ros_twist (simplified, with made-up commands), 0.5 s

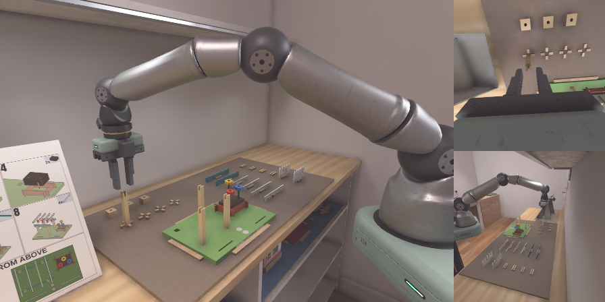R 682 -235 935, 0 0 -100, -74 -67 1, 26. Base. Camera 521 447 1202, -15 -95 -27, -99 15 0

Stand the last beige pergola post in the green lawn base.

twist: {linear: {x: 0.004, y: -0.001, z: -0.028}, angular: {x: 0.00, y: 0.00, z: 0.00}}
gripper: {position: 0.026}
cmd_vel: {linear: {x: 0.000, y: 0.000}, angular: {z: 0.000}}
